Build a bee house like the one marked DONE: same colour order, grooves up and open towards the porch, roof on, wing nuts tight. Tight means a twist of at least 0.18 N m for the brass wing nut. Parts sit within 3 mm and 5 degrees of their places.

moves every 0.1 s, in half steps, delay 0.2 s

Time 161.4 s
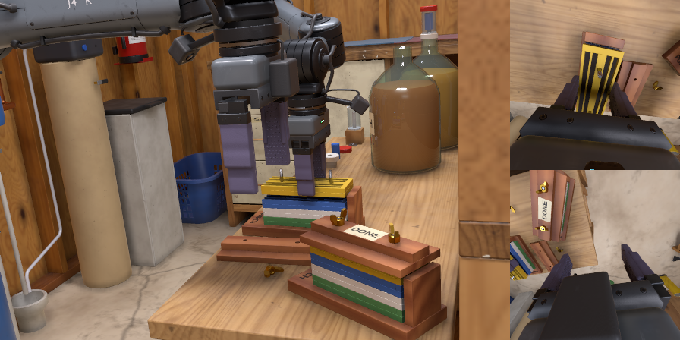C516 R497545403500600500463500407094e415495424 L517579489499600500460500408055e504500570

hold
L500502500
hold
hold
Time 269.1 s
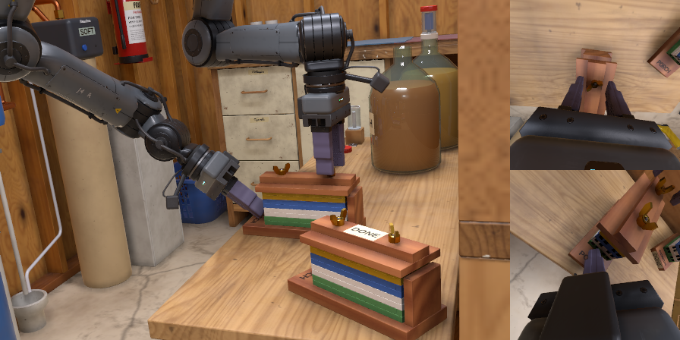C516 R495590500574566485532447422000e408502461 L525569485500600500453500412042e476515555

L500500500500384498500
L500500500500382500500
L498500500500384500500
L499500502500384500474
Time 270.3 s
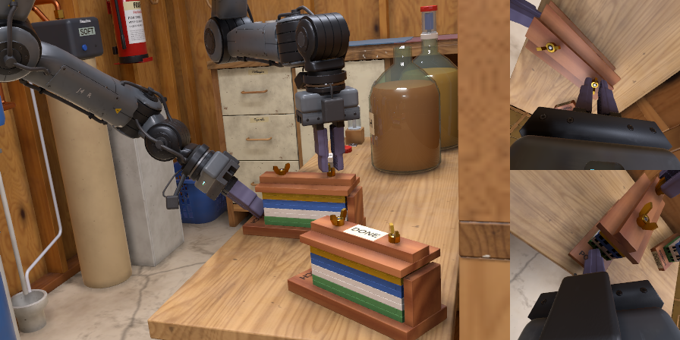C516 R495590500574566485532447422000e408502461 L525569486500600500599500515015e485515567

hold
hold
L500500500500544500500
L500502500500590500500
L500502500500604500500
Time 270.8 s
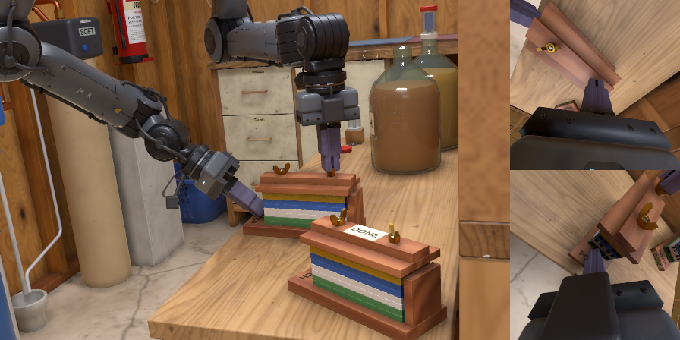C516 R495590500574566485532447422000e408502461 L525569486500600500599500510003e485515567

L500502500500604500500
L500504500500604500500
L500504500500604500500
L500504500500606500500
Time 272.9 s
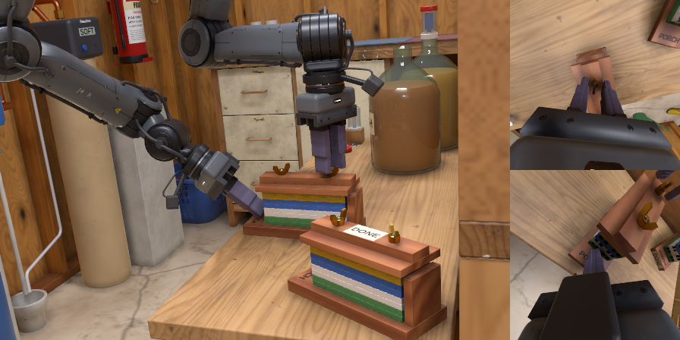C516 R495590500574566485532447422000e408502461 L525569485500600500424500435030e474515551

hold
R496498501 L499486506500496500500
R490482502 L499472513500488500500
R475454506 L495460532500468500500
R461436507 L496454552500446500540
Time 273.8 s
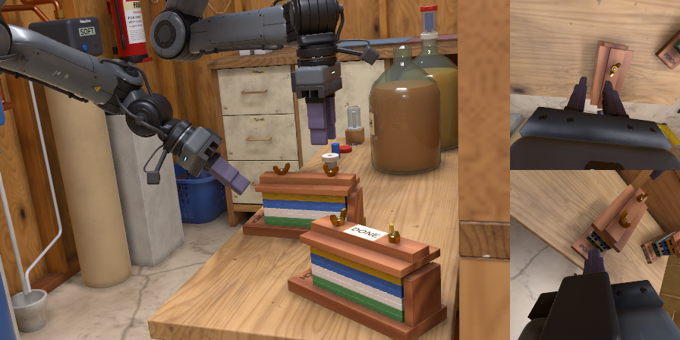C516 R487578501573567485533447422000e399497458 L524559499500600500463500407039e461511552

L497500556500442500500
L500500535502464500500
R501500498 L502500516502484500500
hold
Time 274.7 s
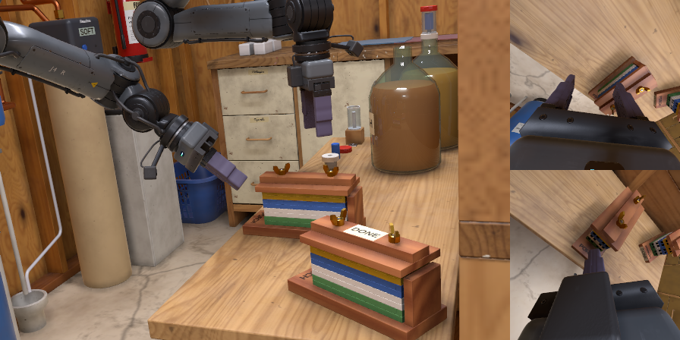C516 R486577502573567485533447422000e398496458 L523559516500600500518500402072e450504561

R442502499500500500540
R451500499500500500540
R467500499500500500540
R485500499500500500540
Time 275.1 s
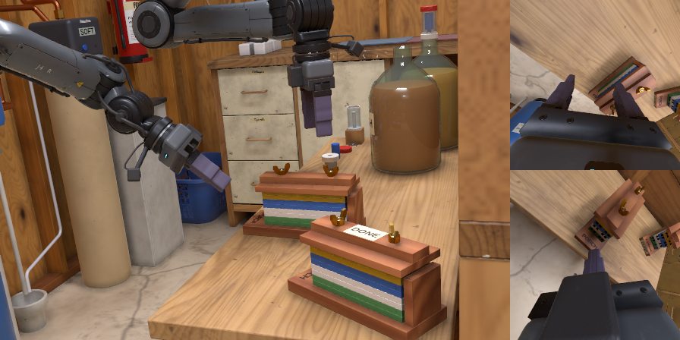C516 R477577502573567485533447422002e394493457 L523559516500600501518500402072e450504561

R496500501500500500540
R500500500500500500527
hold
hold
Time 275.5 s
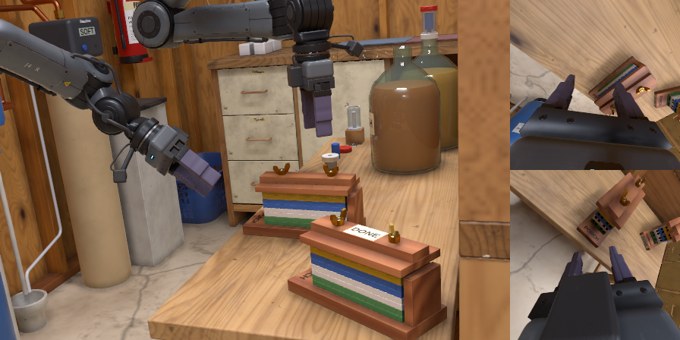C516 R473577502573567485533447422059e392492456 L523559516500600501518500402072e450504561

hold
hold
hold
hold
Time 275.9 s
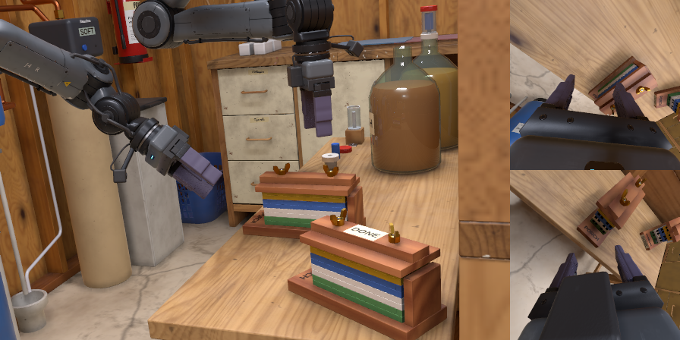C516 R473577502573567485533447422072e392492456 L523559516500600501518500402072e450504561

hold
hold
hold
hold
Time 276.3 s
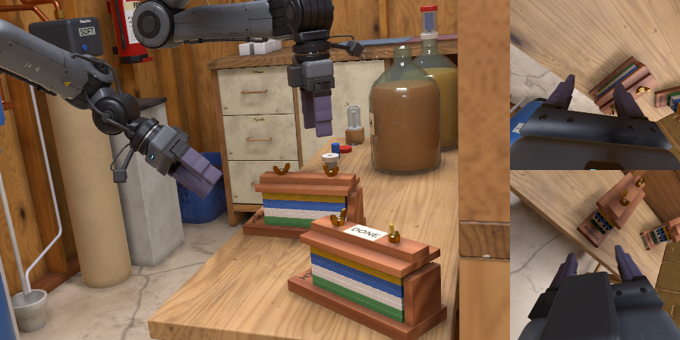C516 R473577502573567485533447422072e392492456 L523559516500600501518500402072e450504561

done
